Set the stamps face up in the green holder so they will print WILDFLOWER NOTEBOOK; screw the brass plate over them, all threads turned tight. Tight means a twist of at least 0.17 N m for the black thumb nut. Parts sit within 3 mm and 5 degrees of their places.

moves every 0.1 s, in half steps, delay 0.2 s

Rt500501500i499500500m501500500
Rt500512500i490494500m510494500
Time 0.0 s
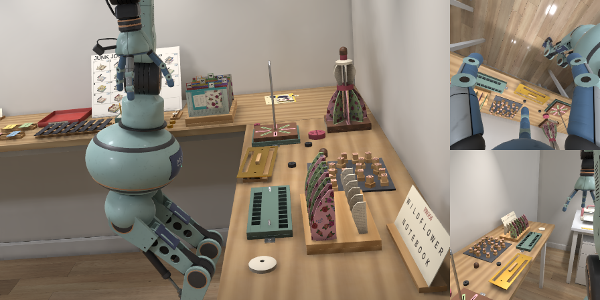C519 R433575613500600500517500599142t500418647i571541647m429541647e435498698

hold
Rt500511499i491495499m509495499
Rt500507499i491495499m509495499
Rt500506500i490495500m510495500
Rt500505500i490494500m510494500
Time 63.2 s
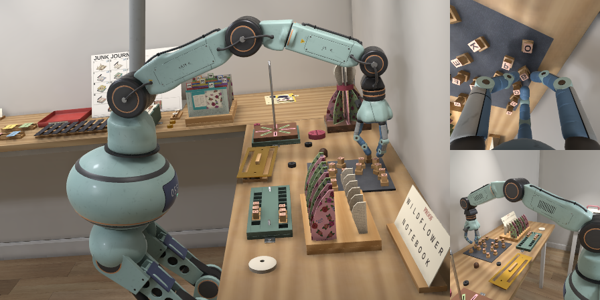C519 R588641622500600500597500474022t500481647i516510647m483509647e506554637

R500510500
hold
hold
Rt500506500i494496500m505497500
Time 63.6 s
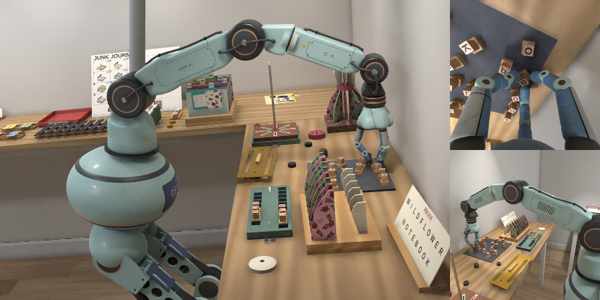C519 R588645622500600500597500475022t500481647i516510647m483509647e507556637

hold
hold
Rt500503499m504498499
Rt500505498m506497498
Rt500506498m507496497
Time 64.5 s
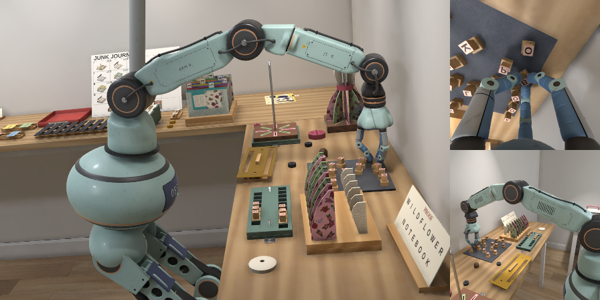C519 R588645622500600500597500475012t500486647i511506647m488509647e507556637

hold
hold
R500486500
R498472499
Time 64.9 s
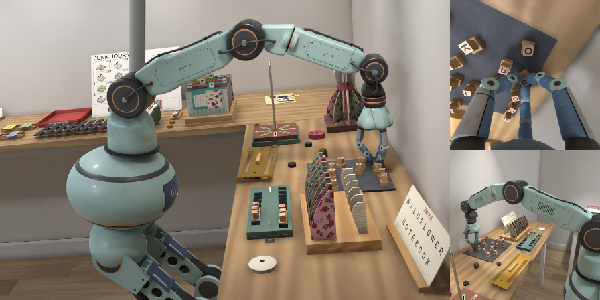C519 R588645622500600500597500475011t500486647i511506646m488508647e507556637

R496456499
R485448496500498500500
R456456488500492500500
R424470477500484500500
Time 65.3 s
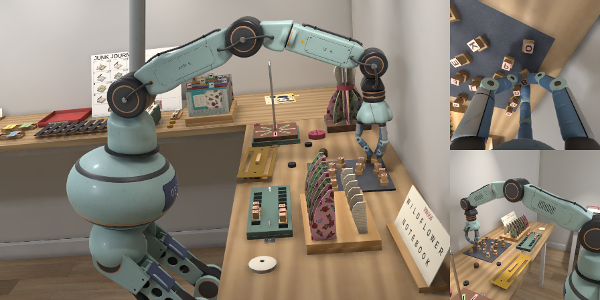C519 R588639622500600500597500475011t500486647i511506646m488508647e506553637

R400484465500480500500
R388494461499478502500
R383498454499476502500
R384500450500476503500
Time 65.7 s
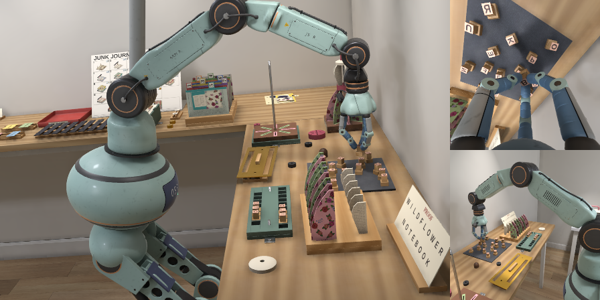C519 R573633617501600500599499485011t500486647i511506646m488508647e496535636

R386500447500476503500
R389500444500476500500
R391500441500476500500
R392498436500476503500
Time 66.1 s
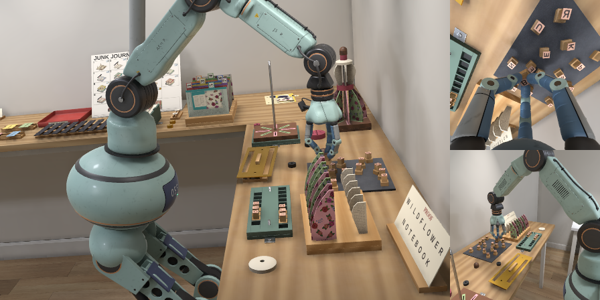C519 R551633608501600500600499501011t500486647i511506646m488508647e482520633

R396500432500474503500
R398500428499474502500
R399500424499476502500
R404502425499478502500
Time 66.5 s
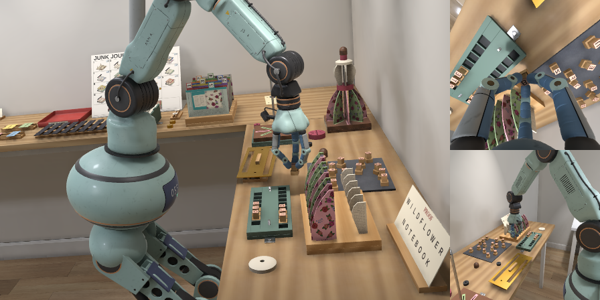C519 R525632593501600501598499522011t500486647i511506646m488508647e470513629

R420512433499480502500
R442522448499484502500
R467530468499490502500
R489530488
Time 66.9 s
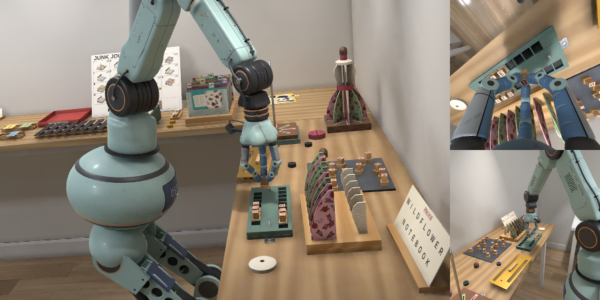C519 R504633577501600500593499537011t500486647i511506646m488508647e463510623

R498518499
hold
hold
R499510502497504503500
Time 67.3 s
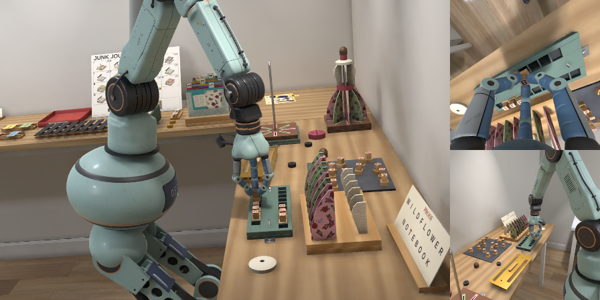C519 R500639573500600500591500542011t500486647i511506646m488508647e464512619

R499518502495508503500
R503518500496506502500
R503512497
R501510498
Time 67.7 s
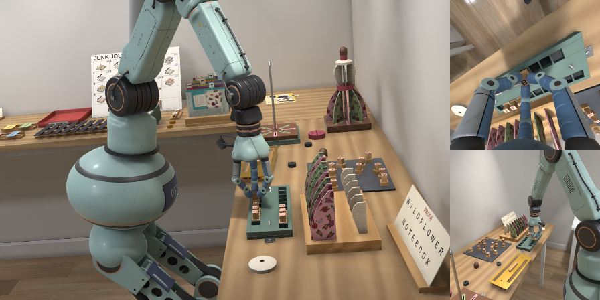C519 R500641573499600498592502539011t500486647i511506646m488508647e465513619

R500510500
R500512500
R500512500
hold
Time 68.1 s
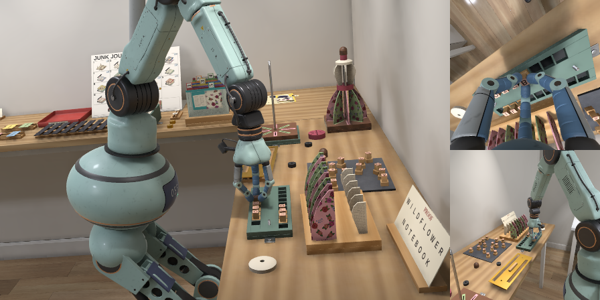C519 R500643573499600498592502538011t500486647i511506646m488508647e466514618

hold
hold
Rt500493500i508504500m496502500
Rt500488500i508505499m493504500
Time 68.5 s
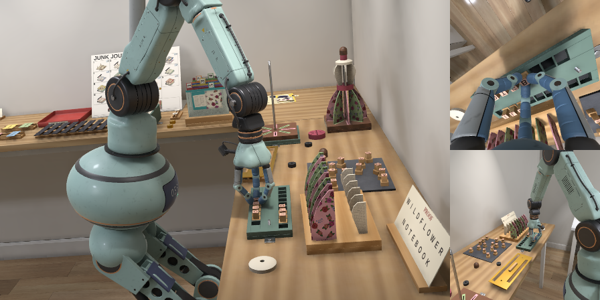C519 R500645573499600498592502538011t500486647i511506646m488508647e467515617

Rt500487499i508505499m491505500
Rt500492499i505503500
Rt500502500i501501501m499500500
Rt500506501i498499502m502498500
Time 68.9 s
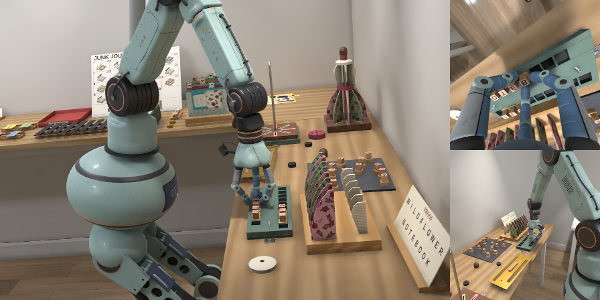C519 R500645573499600498592502538023t500478647i516509645m485510647e467515617

Rt500507500m503497500
Rt500504500
hold
Rt500501500
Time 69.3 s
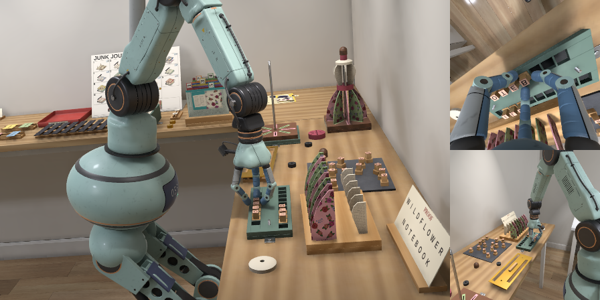C519 R500645573499600498592502538027t500478647i518510646m482511647e467515617

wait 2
R500486500
R500472503
R510464516500506500500
R526466534500512500500
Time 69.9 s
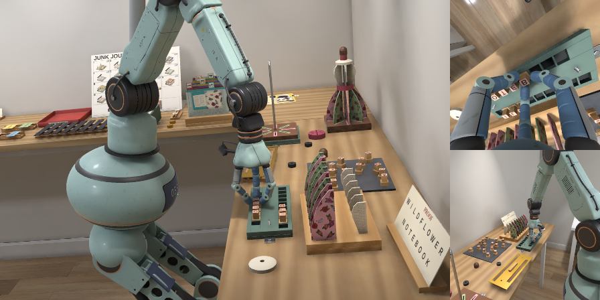C519 R500644573499600498592502538022t500481647i517509647m483510647e466515618

R552478560503520500500
R576492581504530498500
R591500588507534498500
R599502585507536498500
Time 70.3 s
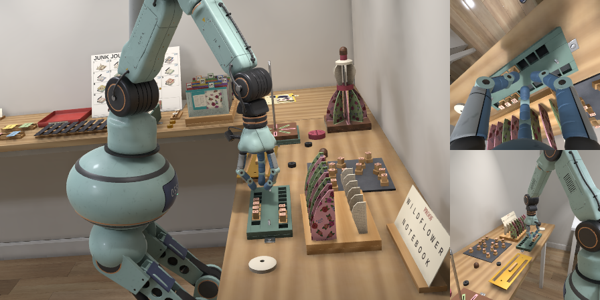C519 R504638578499600498595502532022t500481647i517509647m483510647e465511624

R605502574507536498500
R611502566507536498500
R616502557507536498500
R616504547507532498500
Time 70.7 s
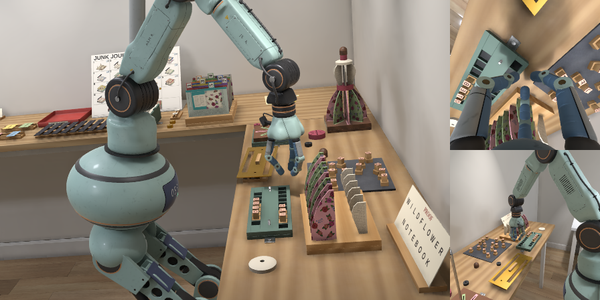C519 R527637598500600502600500504022t500481647i517509647m483510647e473515629

R595510532506526499500
R562516519504518498500
R529512508
R510504503501502498500
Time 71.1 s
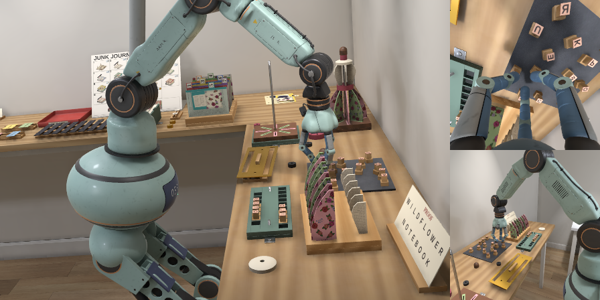C519 R550638609500600506598501480022t500481647i517509647m483510647e485524631

hold
hold
R498514499
R498528499
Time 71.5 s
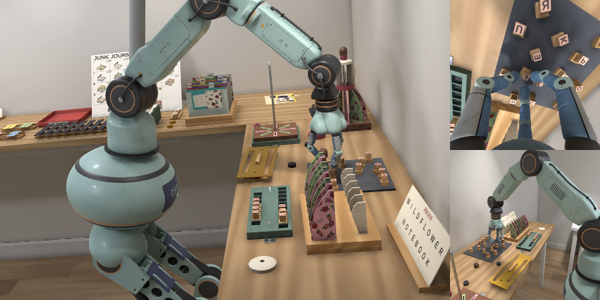C519 R554639610501600507597500477022t500481647i517509647m483510647e487527631

R500528500
R500522500
R500512500
hold
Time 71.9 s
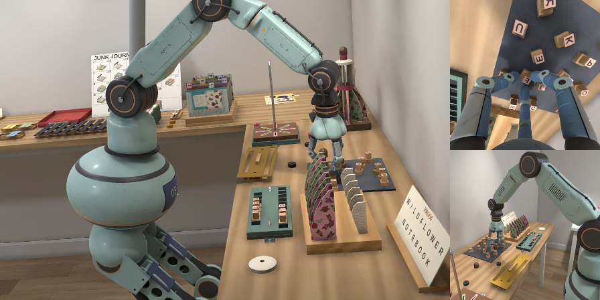C519 R554644610501600507597500477022t500481647i517509647m483510647e489529630

hold
hold
Rt500507500i495497500m505497500
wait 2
Ri497499500m503498500
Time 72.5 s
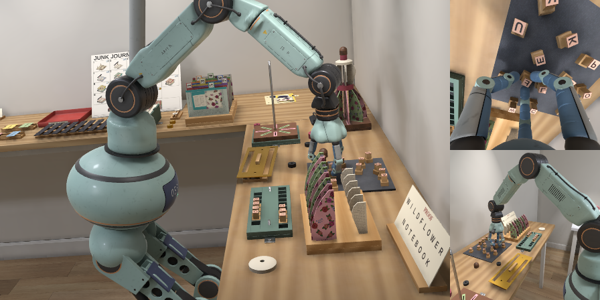C519 R554645610502600507597500477021t500482647i516509647m484509647e489529630

Rt500501500i495499499m505498499
Ri493499498m506497498
Ri492499497m508497497
Ri490499495m509497495
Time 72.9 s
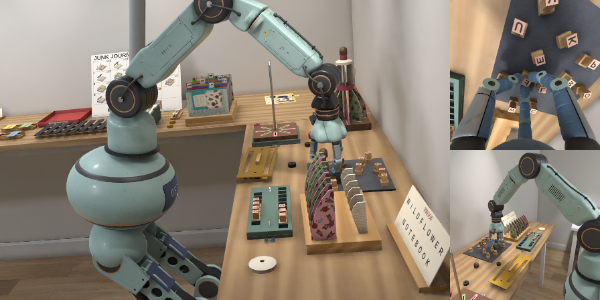C519 R554645610502600507597500477013t500488647i514507648m487507648e489529630

Ri490499494m510498494
Rt500502500i489499494
hold
hold
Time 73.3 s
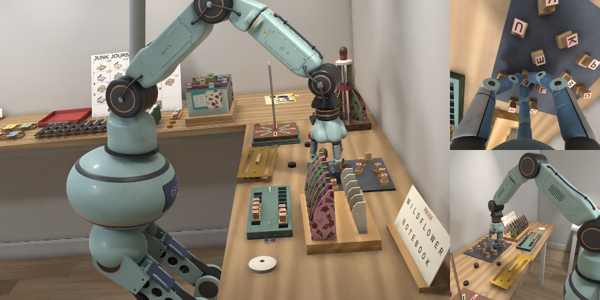C519 R554645610502600507597500477011t500488647i512507647m487506647e489529630

R500486500
R498470499500502500500
R494454498500504500500
R483446496500510500500
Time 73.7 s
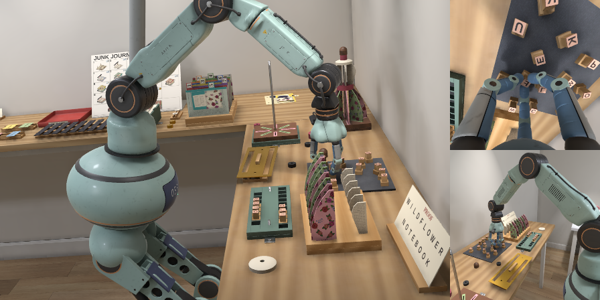C519 R554644610502600507597500477011t500488647i512507646m487506646e489529630

R449448487499530502500
R414458477499552502500
R393476457499570502500
R388492441499582502500
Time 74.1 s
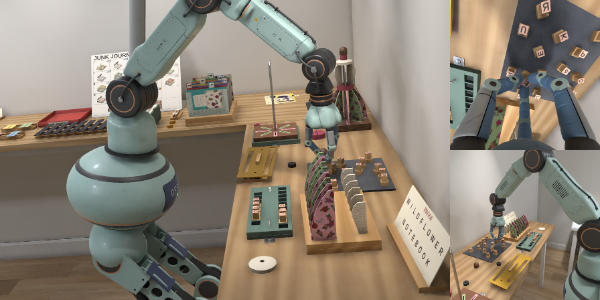C519 R549634608502600506594500466011t500488647i512507646m487506646e482521632

R402500424499586502500
R421500410499584502500
R437502393500586503500
R454504381500584500500
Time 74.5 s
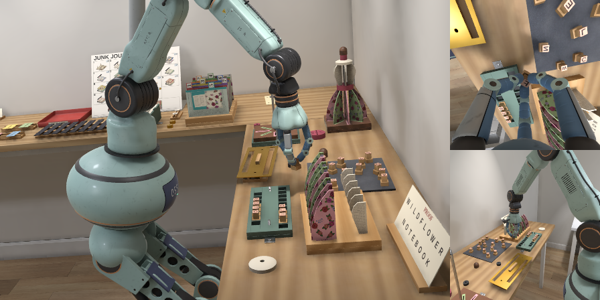C519 R526631596505600503561499420011t500488647i512507646m487506646e469511630

R474520389500570500500
R488536413500552500500
R496542448498530499500
R499534479498512499500
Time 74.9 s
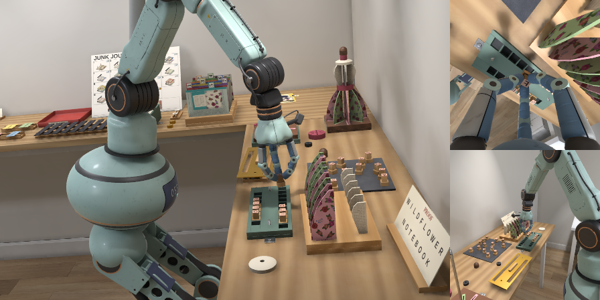C519 R516632573507600501505501400011t500488647i512507646m487506646e467514620

R500520497
hold
hold
hold
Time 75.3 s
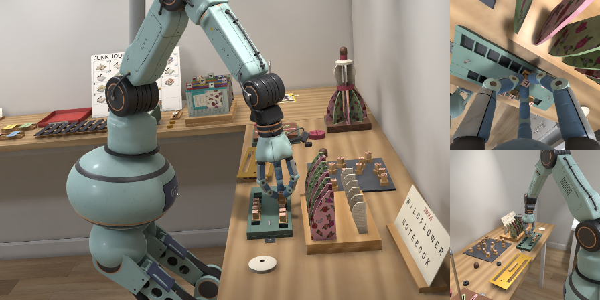C519 R515639566507600500490501400011t500488647i512507646m487506646e469518614

R504508501502496504500
R506516502503492505500
R503518500
R498512499502496501500
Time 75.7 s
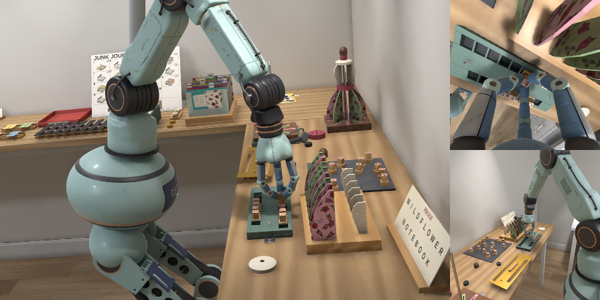C519 R515640566506600500491501400011t500488647i512507646m487506646e470519614

R498510499
R500510500500500500500
R500512500
R500510500
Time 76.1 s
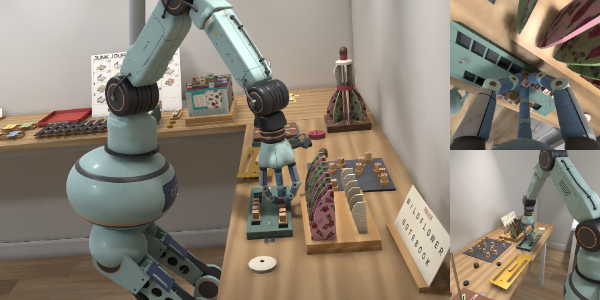C519 R515643566504600502495502400011t500488647i512507646m487506646e472521612

R500506500
hold
hold
Rt500489500i506503500m496502500
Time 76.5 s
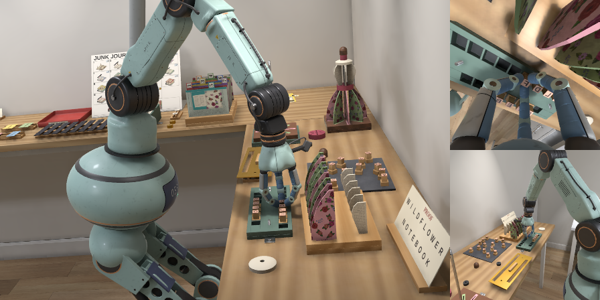C519 R515645566504600502495502400011t500488647i512507646m487506646e472522612

Rt500490497i509505499m493504500
Rt500490497m491506500
Rt500495500i506504500m494504500
Rt500500501i500500501m500501500
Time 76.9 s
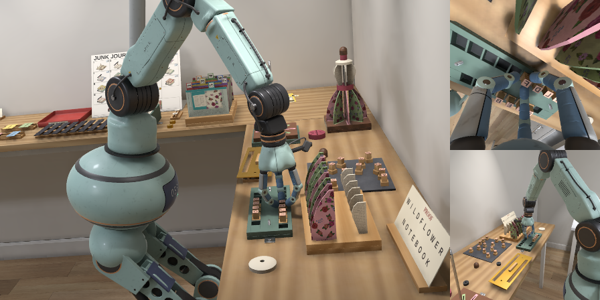C519 R515645566504600502495502400020t500481647i515509645m484508646e472522612

Rt500502502i497498502m504499501
Rt500503500
Rt500502500
hold
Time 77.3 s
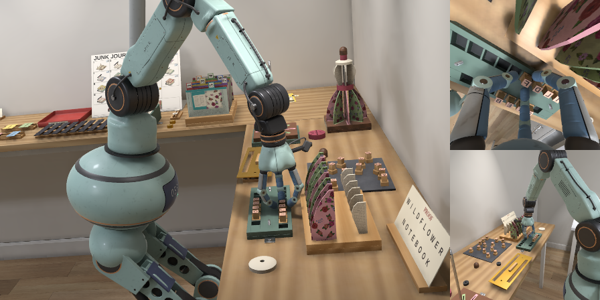C519 R515645566504600502495502400027t500479647i519511647m481511647e472522612

hold
hold
R500486500
R500472503
R499464520500496500500
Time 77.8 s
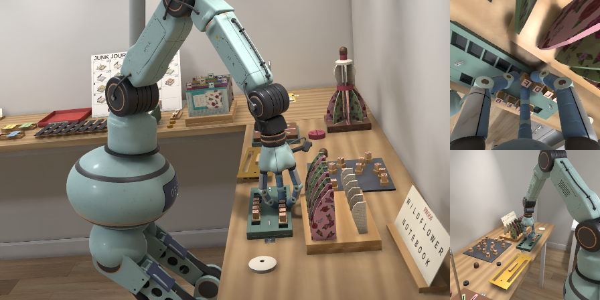C519 R515645566504600502495502400023t500480646i517510647m483510647e472522612

R500464544499490502500
R508476583496482502500
R515490615496474502500
R526498624496468502500
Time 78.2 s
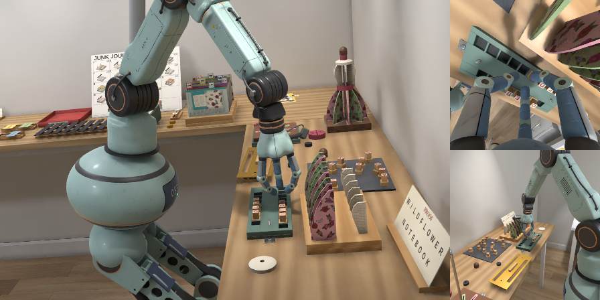C519 R516638572504600501499501400023t500480646i517510647m483510647e470517617

R540500609496466502500
R560500595496466502500
R574500577496466502500
R589502559497466503500
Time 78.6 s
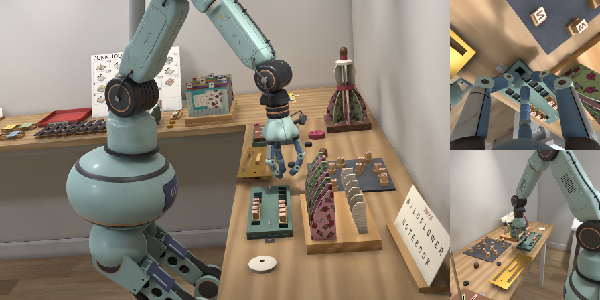C519 R523637597503600497523497403023t500480646i517510647m483510647e470512629

R607502543497466503500
R620502523496468502500
R626504509496470502500
R602510498499476502500
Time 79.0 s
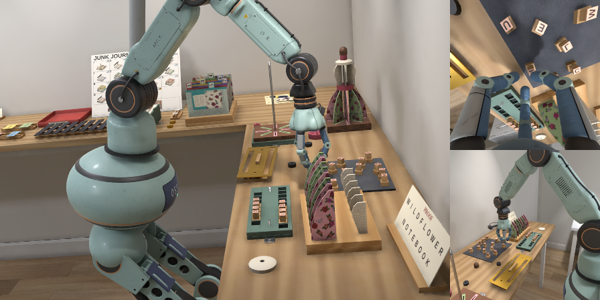C519 R540637608501600495544495410023t500480646i517510647m483510647e479517635

R573516492500484500500
R536510493498492499500
R510504498
hold
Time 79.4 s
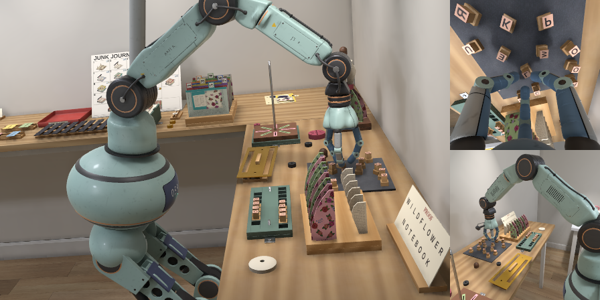C519 R563639608500600494560495420023t500480646i517510647m483510647e492531634

hold
R501514498
R501528498
R500528500
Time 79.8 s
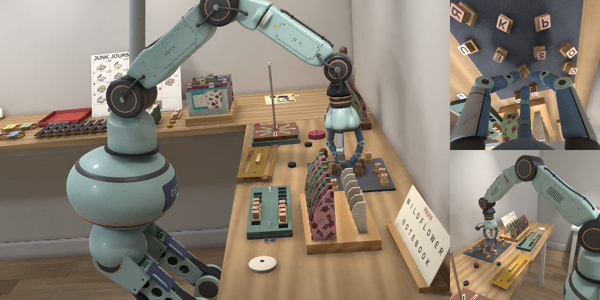C519 R563640608501600493561494421023t500480646i517510647m483510647e493532634

R500522500
hold
hold
hold
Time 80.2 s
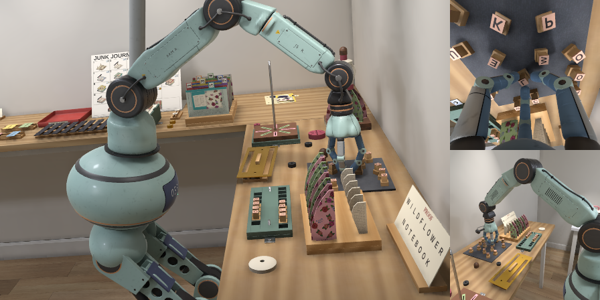C519 R564645608501600493560494421023t500480646i517510647m483510647e494534633

hold
Rt500506501i493496500m505497500
hold
Rt500505500
Rt500503499m503498499
Rt500504498m505496498
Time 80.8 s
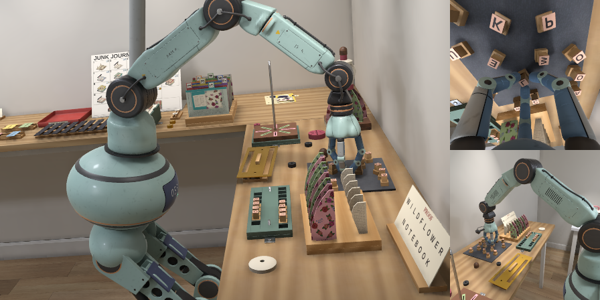C519 R564645608501600493560494421018t500483647i515508647m485509647e494535633

Rt500506498m506494497
Rt500506497i499499499m507493495
Rt500507497m508492495
Ri498499498m509491494
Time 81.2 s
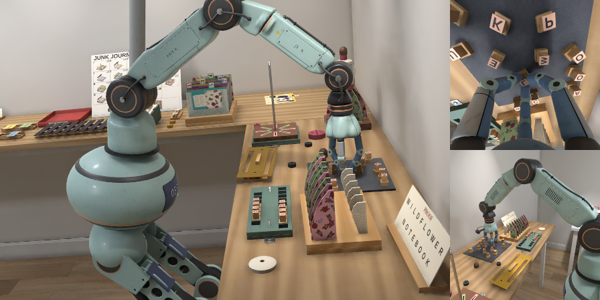C519 R564645608501600493560494421012t500485647i511506647m487508648e494535633

Rt500508496i498499498m509490494
hold
hold
R500488500
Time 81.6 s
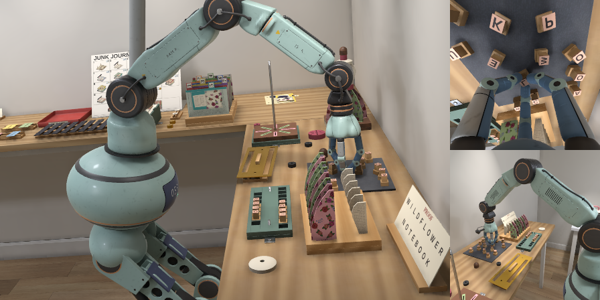C519 R564645608501600493560494421011t500486647i511506646m488508647e494535633

R500472500
R494454501500498500500
R482446501500492500500
R446448497502472501500
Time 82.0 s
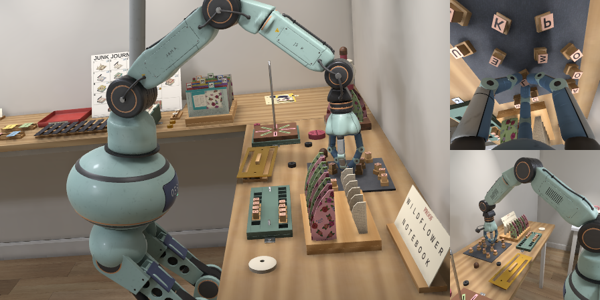C519 R564642608501600493560494421011t500486647i511506646m488508647e493533633

R408456490502450501500
R385474477502432501500
R379490462502422501500
R387500442502420501500
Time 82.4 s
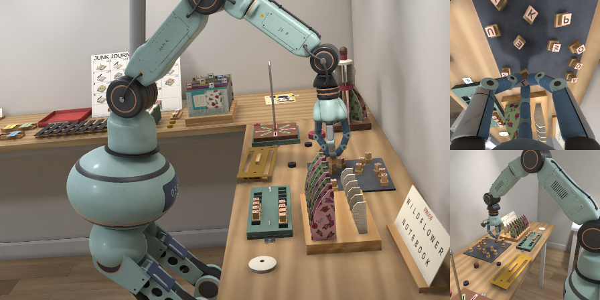C519 R556633608502600494571494430011t500486647i511506646m488508647e483521635

R399502424502418501500
R414500403500418500500
R429504391498420499500
R449520395498430499500
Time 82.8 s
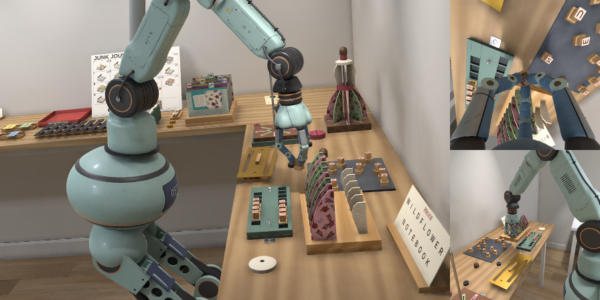C519 R528631596505600497599494488011t500486647i511506646m488508647e470511631

R466536411497446500500
R485540449497470500500
R495534481
R500518497499498502500
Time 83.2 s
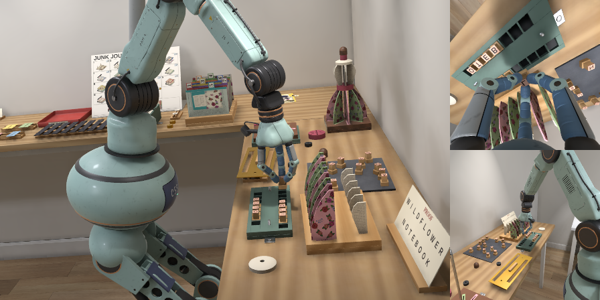C519 R517634576507600500594493533011t500486647i511506646m488508647e468514620

hold
hold
R499510502497502503500
R497516503498504506500
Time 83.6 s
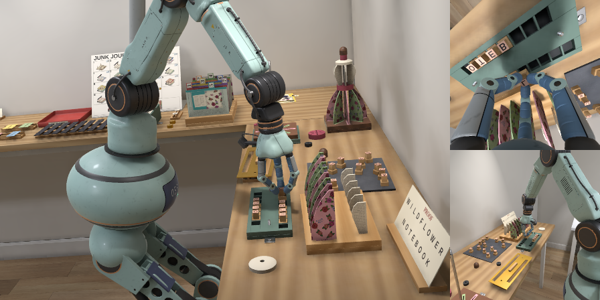C519 R516639572507600500591494541011t500486647i511506646m488508647e469517618

R502516501
R504514498
R501512498
R498510499
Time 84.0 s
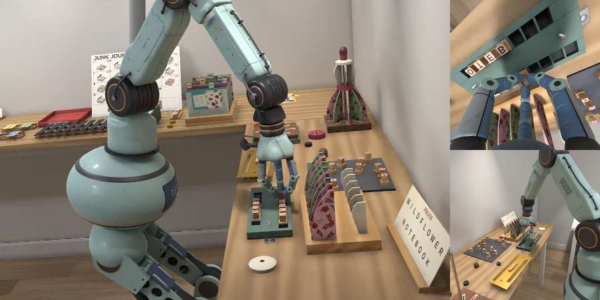C519 R516642572504600499592497540011t500486647i511506646m488508647e471518617

R500510500
R500510500
R500508500
hold
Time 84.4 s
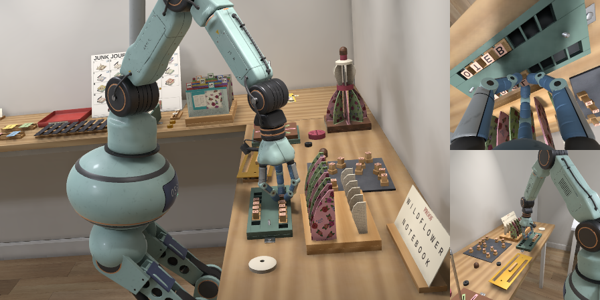C519 R516644572504600498592497540011t500486647i511506646m488508647e472519616

hold
Rt500493500i508504500m496502500
R500500500t500488499i508505499m493504500
Rt500487499i508505499m491505500
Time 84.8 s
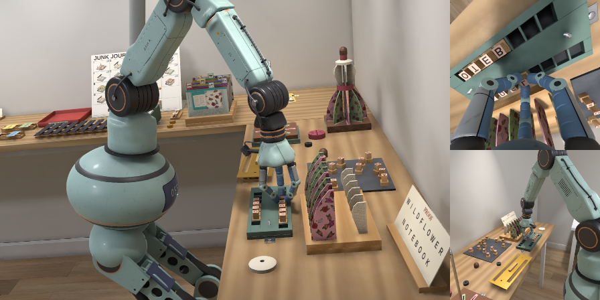C519 R516645572504600498592497540011t500486647i511506646m488508647e472520616

Rt500492500i504503500
Rt500502501i500500501m499500500
Rt500506501m503498500
Rt500507500i498499501
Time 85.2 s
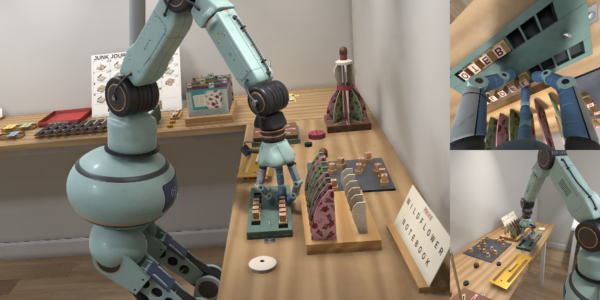C519 R516645572504600498592497540032t500473646i519511645m480512647e472520616

Rt500504500
Rm501499500
hold
hold
R500486500
